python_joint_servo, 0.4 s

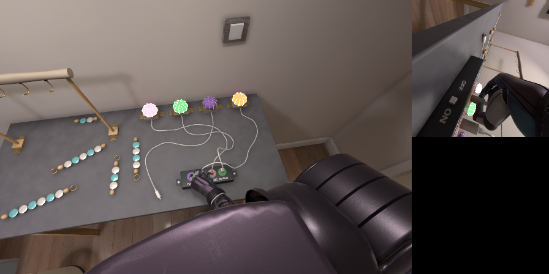R joints -28 19 -31 99 -103 -23 42, 317 -101 851, 81 -40 -44, 48 87 9, 1, tips 12 29 90, 16 47 91, 6 38 52, -9 37 47, -19 35 43. Torso joints 829. Base. Head -24 62. Camera 106 -27 1532, 44 -19 -88, -40 -91 0
arm.servo_j([-0.488, 0.339, -0.545, 1.729, -1.796, -0.403, 0.742])
arm.gripper.move(0.001)
arm.move_thumb(0.012, 0.029, 0.090)
arm.move_index(0.016, 0.047, 0.091)
arm.move_middle(0.006, 0.038, 0.052)
arm.move_ring(-0.009, 0.037, 0.047)
arm.move_little(-0.019, 0.035, 0.043)
torso.move(0.829)
base.move(0.000, 0.000, 0.000)
head.move(-0.417, 1.075)

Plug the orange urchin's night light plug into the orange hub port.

arm.servo_j([-0.491, 0.335, -0.537, 1.731, -1.783, -0.393, 0.725])
arm.gripper.move(0.002)
arm.move_thumb(0.012, 0.026, 0.090)
arm.move_index(0.015, 0.049, 0.091)
arm.move_little(-0.018, 0.035, 0.043)
